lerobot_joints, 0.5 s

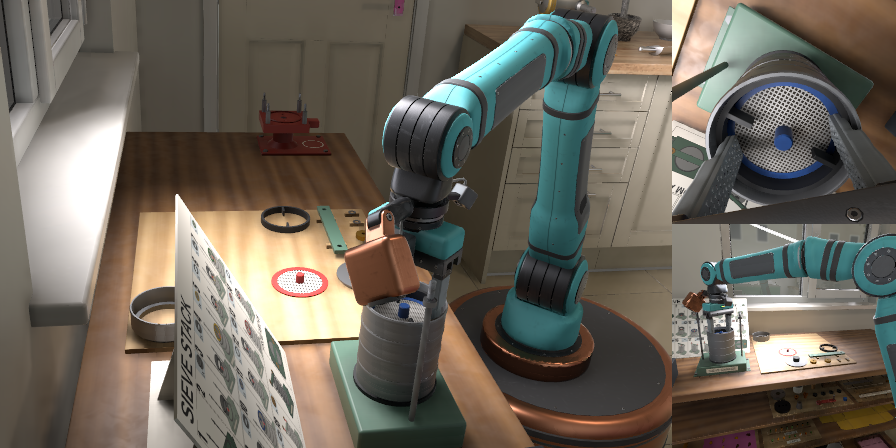R joints -34 17 80 0 83 3, 697 435 164, 0 0 -100, -52 85 0, 71. Camera 1098 1099 647, -37 -82 -44, -93 37 7
{"j1.pos": -34.3, "j2.pos": 17.2, "j3.pos": 80.0, "j4.pos": 0.2, "j5.pos": 82.6, "j6.pos": 2.9, "grip.pos": 64}

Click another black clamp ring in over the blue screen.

{"j1.pos": -34.3, "j2.pos": 17.1, "j3.pos": 79.7, "j4.pos": 0.0, "j5.pos": 83.1, "j6.pos": 2.9, "grip.pos": 74}
